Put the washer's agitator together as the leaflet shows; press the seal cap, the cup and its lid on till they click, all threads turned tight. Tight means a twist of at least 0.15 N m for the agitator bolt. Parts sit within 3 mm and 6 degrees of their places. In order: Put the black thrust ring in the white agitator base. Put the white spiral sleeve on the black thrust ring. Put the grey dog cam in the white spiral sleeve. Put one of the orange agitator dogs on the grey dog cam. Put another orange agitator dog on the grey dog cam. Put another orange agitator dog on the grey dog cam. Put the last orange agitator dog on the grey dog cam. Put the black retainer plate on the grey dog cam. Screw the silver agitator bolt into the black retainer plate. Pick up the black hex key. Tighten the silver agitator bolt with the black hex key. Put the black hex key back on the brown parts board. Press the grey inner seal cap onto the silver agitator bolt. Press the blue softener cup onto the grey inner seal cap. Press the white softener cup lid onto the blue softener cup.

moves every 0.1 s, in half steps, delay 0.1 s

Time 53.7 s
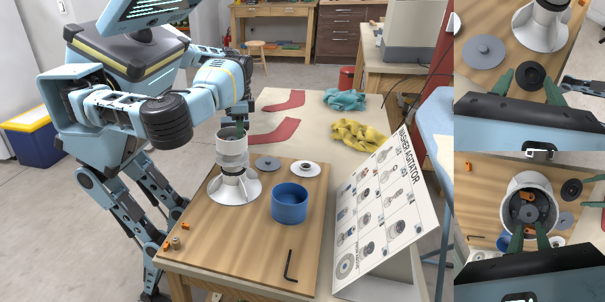C531 R506622468500600500498500600024e466574402 L501660514500571430400500499062e497604629

R500508500
hold
hold
R500500500500498500510
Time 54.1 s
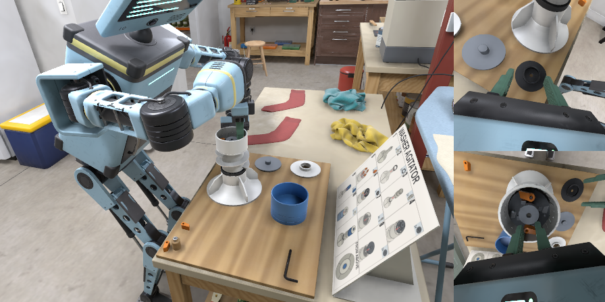C531 R506623468500600500498500600024e466575402 L501660514500571430400500499062e497604629

R500500500500498500503
R500500500500500500500
hold
R500484500500502500500
